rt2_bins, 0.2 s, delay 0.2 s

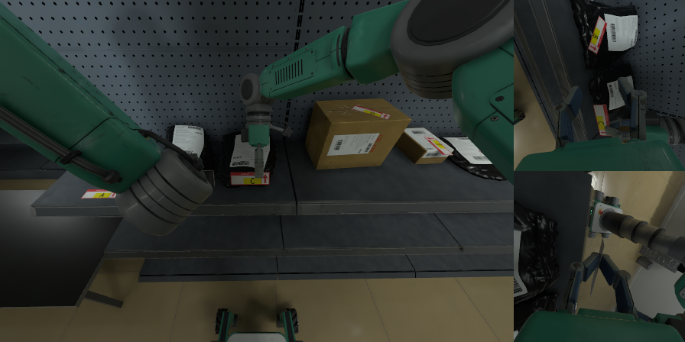R 469 -7 100, -53 -1 -85, -85 -1 53, 1. L 409 145 157, 73 21 -66, 66 4 75, 58. Base. Head 0 45. Camera 125 -1 459, 70 0 -71, 0 -100 0

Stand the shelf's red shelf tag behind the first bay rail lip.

0 126 129 112 129 127 128 255 128 140 133 107 177 115 213 128 128 128 128 128
